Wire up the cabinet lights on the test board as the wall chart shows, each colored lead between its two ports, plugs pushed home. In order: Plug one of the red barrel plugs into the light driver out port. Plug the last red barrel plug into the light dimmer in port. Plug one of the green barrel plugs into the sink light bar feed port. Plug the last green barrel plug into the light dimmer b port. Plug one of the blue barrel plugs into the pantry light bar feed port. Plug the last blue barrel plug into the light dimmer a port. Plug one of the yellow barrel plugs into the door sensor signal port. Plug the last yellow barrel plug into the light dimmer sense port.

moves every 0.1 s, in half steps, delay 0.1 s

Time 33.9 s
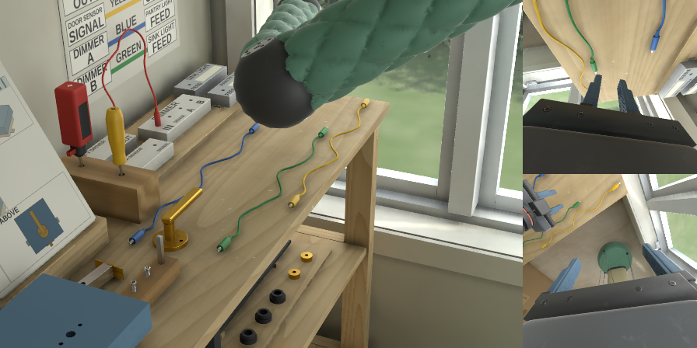C528 R567614666500600500565500576110e645467707 L518676658509592539423481561029e507606512

L535540507513472467500
L519538505510480475500
L509526502507488485500
L504514501503494492500
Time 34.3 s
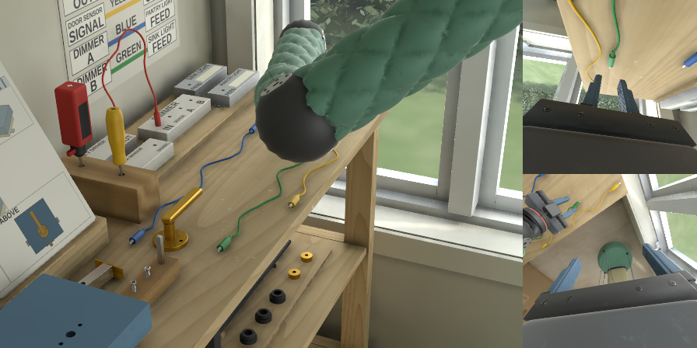C528 R567614666500600500565500576110e645467707 L526684660522584550410497543029e514616508

hold
hold
L503496500502500501500
hold
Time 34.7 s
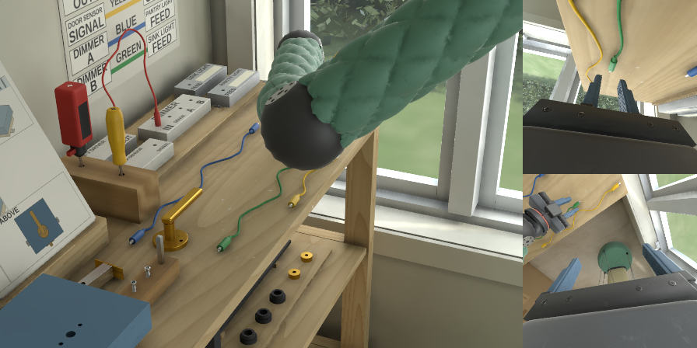C528 R567614666500600500565500576110e645467707 L526686660523582552409500541029e515618507

hold
L499512502500498500500
L496528502
L499534502
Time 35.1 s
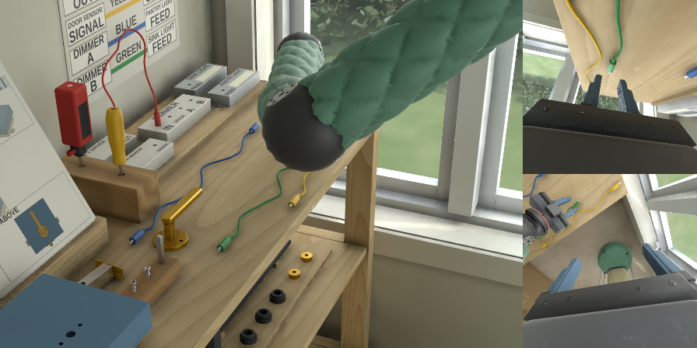C528 R567614666500600500565500576110e645467707 L525688660523582553408500540029e515618507

L500526500
L503518500
L503514500
L503508500
